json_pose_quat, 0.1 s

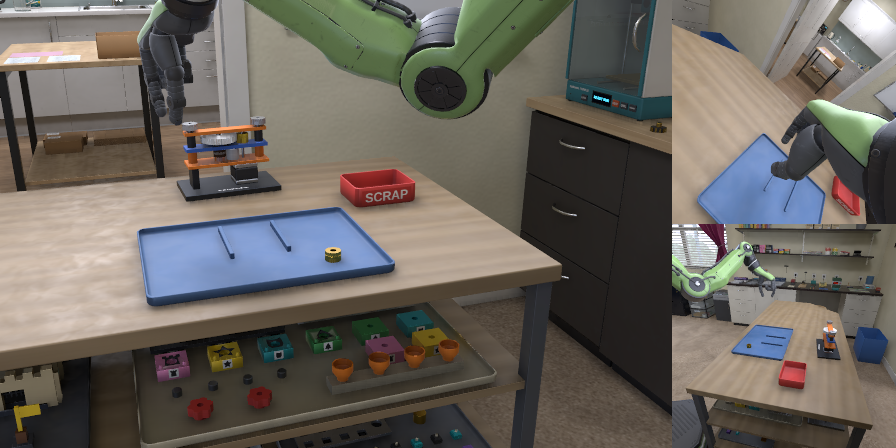R 568 -413 1077, 0 0 -100, 60 -80 0, 21, tips 15 22 125, 15 71 125, 6 44 75, -10 40 66. Base. Camera 294 406 1245, 8 -93 -36, -100 -8 -1
{"arm": {"position": [0.568, -0.413, 1.077], "rotation": [0.001, 0.948, 0.317, 0.002], "gripper": 0.021, "thumb": [0.015, 0.022, 0.125], "index": [0.015, 0.071, 0.125], "middle": [0.006, 0.044, 0.075], "ring": [-0.010, 0.040, 0.066]}, "base": [0.000, 0.000, 0.000]}

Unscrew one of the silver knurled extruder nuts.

{"arm": {"position": [0.568, -0.414, 1.077], "thumb": [0.015, 0.021, 0.125], "index": [0.015, 0.071, 0.126], "middle": [0.007, 0.044, 0.074]}, "base": [0.044, -0.002, -0.102]}
